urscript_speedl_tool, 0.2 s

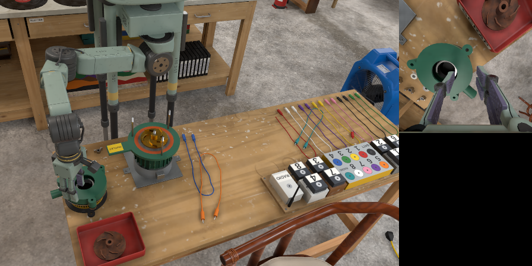R -256 896 659, 0 100 0, -27 0 -96, 46. Base. Camera 998, 9 69 72, 99 -13 0

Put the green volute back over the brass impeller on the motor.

speedl(in_tool([-0.001, 0.000, 0.020, 0.00, 0.00, 0.00]), a=5)
rq_move(157)
set_base([0.000, 0.000, 0.00])
